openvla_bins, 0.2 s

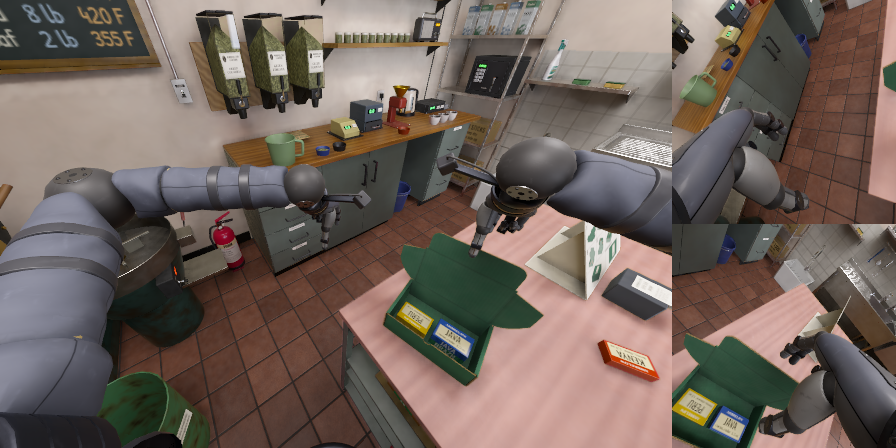R 298 28 462, 3 78 63, 63 -50 59, 80, tips 15 -1 125, 24 94 126, 6 94 126, -10 41 67, -21 39 60. L -16 20 591, 0 77 64, -23 62 -75, 79, tips 15 0 125, 24 -94 126, 6 -94 125, -10 -41 66, -22 -39 59. Base. Camera 696, 0 -77 -64

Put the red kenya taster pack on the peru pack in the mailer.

150 120 102 125 128 122 211 128 128 128 128 128 128 128 128 128 128 128 128 128 128 128 128 128 128 128 128 128 211 128 128 128 128 128 128 128 128 128 128 128 128 128 128 128 128 128 128
